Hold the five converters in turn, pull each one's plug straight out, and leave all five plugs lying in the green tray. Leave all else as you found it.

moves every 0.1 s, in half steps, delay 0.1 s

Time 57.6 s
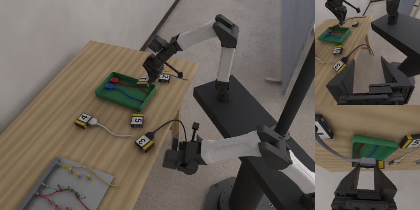C547 R484746517440579512472493404039 L522733424506553584599504490075

R559468378492500509500 L518432490513500488500
R560468382491498511500 L514436492511500488500
R560470382489498512500 L508440493511498488500
R564472380487498512500 L508444498512496490500
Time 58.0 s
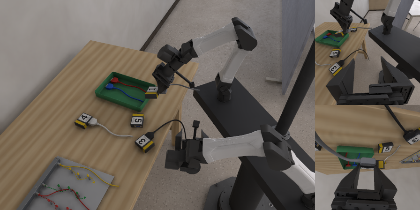C547 R497742493438578506473486405039 L525724422512547588599493490075

R565474382483498512500 L504454501512496490500
R566476386481496514500 L501464502509496489500
R568476386479496515500 L498476507507498489500
R570474385479496513500 L493486511508498491500
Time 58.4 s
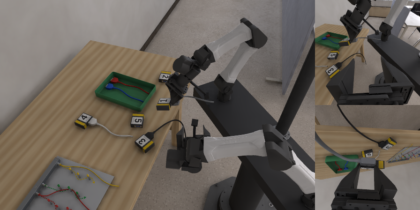C547 R511738470434575495477474406039 L526719423514542590599486491075

R572474384474494512500 L488498516507498494500
R576476385472494512500 L485508521505500494500
R569476398472494512500 L488516522
R561476413476496511500 L489516520503502497500
